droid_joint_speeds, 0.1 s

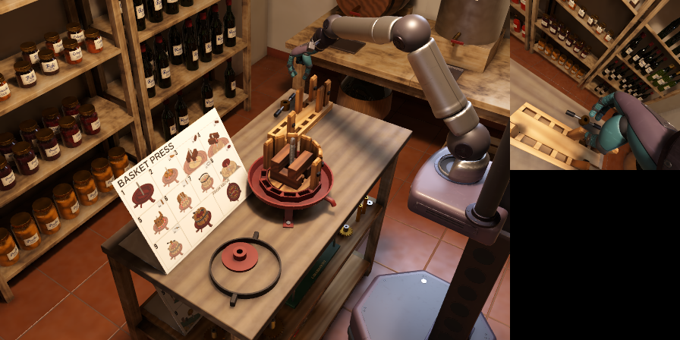R joints -5 39 -30 75 44 40 -41, 696 -100 202, 0 0 -100, 100 3 0, 29, tips 15 25 124, 24 69 125, 6 69 125, -10 40 66, -22 39 60. Torso joints 697. Base. Camera -141 1279 1119, 46 -61 -65, -80 -60 0

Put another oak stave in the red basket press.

[0.11, 0.12, 0.14, 0.04, 0.10, -0.17, -0.16, 0.70, 0.000, 0.000, 0.000, 0.000, 0.000, 0.000, 0.000, 0.000, 0.000, 0.000, 0.000, 0.000, 0.000, 0.000, 0.000, 0.000, 0.000, 0.000, 0.00]
